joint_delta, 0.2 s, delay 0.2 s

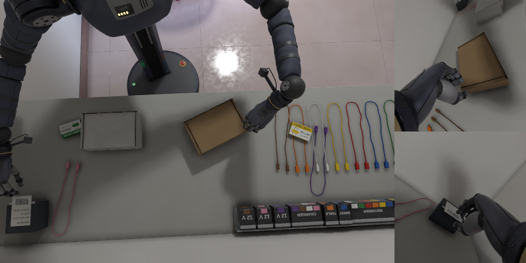R joints 157 140 -145 74 -48 19 89, 420 -698 896, 63 -24 -74, 71 -22 67, 22, tips 15 28 125, 21 65 125, 4 65 126, -12 65 122, -27 68 109. L joints 40 46 -38 85 -95 74 127, 547 252 933, 0 0 -100, -31 95 0, 21, tips 15 -29 124, 21 -65 126, 4 -65 125, -12 -65 122, -28 -68 109. Torso joints 772. Base. Camera 614 -19 1778, -12 7 -99, 41 91 1

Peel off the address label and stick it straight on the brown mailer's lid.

R618543517399512576377499t500500500i500500500m500500500r500500500l500500500 L500500500500500500500501t500500500i500500500m500500500r500500500l500500500 B500500500
